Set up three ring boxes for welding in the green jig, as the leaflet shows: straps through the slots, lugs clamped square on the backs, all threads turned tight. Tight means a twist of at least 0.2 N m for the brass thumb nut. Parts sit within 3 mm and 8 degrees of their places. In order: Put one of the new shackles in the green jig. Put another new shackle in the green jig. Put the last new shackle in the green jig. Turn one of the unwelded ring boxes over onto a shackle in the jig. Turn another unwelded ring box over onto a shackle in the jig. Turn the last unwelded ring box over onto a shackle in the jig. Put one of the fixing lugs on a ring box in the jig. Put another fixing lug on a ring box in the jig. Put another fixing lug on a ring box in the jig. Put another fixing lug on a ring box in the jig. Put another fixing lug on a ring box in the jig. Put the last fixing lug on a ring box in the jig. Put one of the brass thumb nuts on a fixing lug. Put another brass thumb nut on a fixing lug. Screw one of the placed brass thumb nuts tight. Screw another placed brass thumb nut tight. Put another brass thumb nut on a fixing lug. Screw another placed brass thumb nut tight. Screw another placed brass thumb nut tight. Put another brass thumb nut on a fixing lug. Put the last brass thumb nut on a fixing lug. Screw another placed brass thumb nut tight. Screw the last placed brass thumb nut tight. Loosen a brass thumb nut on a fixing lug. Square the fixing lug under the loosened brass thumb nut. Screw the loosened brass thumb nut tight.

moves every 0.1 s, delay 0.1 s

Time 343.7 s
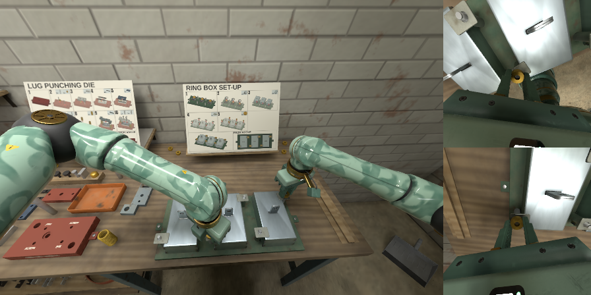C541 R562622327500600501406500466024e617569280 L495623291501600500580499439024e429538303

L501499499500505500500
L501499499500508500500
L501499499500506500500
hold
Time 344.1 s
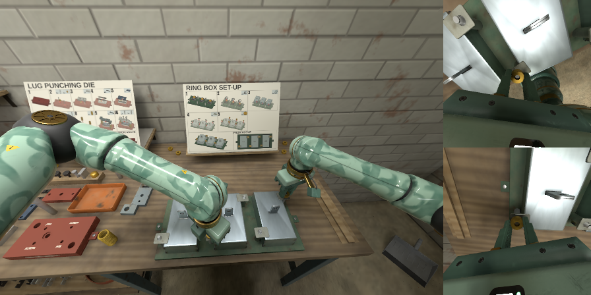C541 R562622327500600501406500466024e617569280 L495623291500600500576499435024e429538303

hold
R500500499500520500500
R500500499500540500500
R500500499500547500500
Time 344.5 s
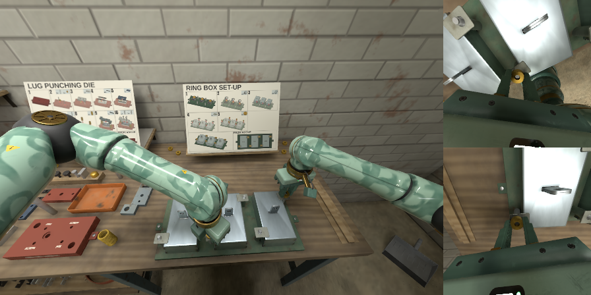C541 R562622327500600501401500485024e617569280 L494623291500600500575500434024e429538303

R500500499500548500500e500498501
R500500499500548500500
R500500499500549501500
R500500499500550501500
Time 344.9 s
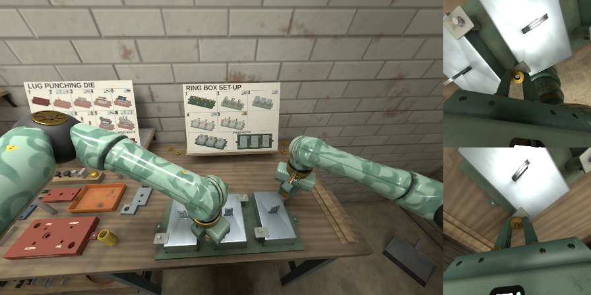C541 R562623327501600501415500553024e617567281 L494623291500600500575500434024e429538303

R500499500500486500500 L500500499500500500500
hold
hold
hold
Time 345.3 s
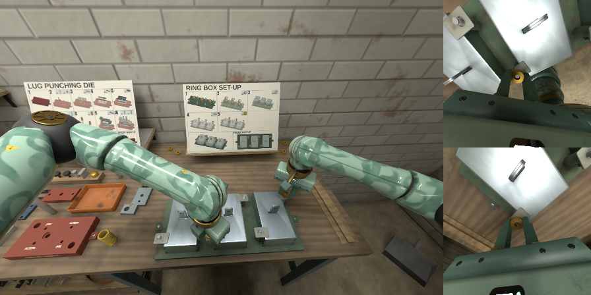C541 R562623327501600500413500550024e617567281 L494623291500600500575500434024e429538303

hold
R500499500500507500500
R500499500500512500500
R500499499500510500500
hold
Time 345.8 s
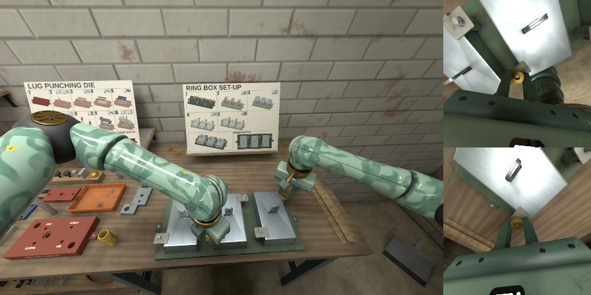C541 R562623327501600500417500556025e617566281 L494623291500600500575500434024e429538303

hold
R500499499500503500516 L500500499500500500516
hold
L500499500
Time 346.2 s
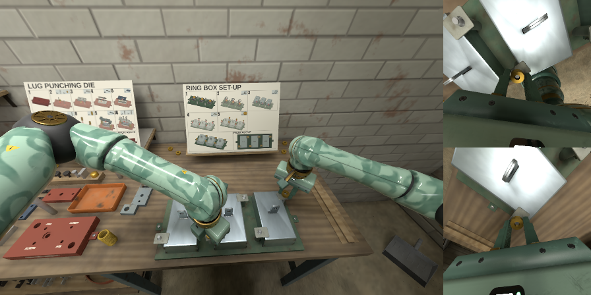C541 R562622327501600500419500559039e617566281 L494623291500600500575499434040e429538303

R500500500
R500498500 L500497500
R500487500 L500487500
R502474498501498500500 L500474501500499500500
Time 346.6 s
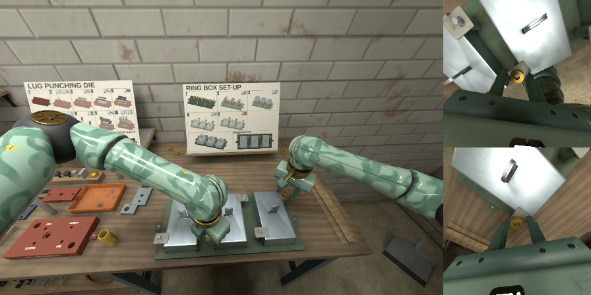C541 R562622327501600500420500560040e617566281 L494623291500600500575500434040e429538303

R510467491500491500500 L499466506500495500500
R521466483500483500500 L495465510500488500500
R534476475500474500500 L479477507500475500500
R543487468499466500500 L463490502500462500500
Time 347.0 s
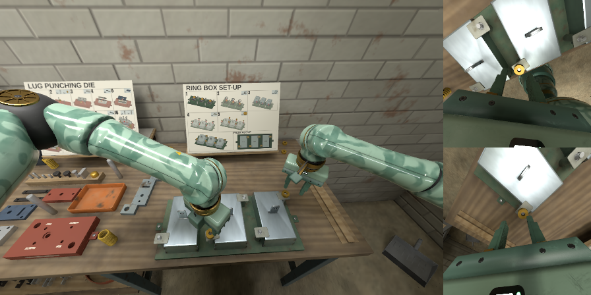C541 R567610324501600501413500549040e623559278 L493610294500600500581500441040e426528302

R545493465499463499500 L455496498500456500500
R546494465499462499500 L453496497500455500500
R547494465499462500500 L453496497500455500500
R547493464499463500500 L453497497500455500500
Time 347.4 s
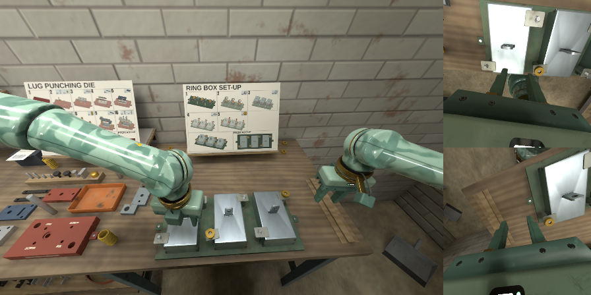C541 R586605310500600501400500499040e636550258 L476607295501600500600499498040e410521295

R546493465500464499500 L453497497499455501500
R544493467500465499500 L452496497499455501500e460499467
R534495474499472500500 L452497496499455501500e456510462
R524496482499480500500 L452497496499455501500e457519458
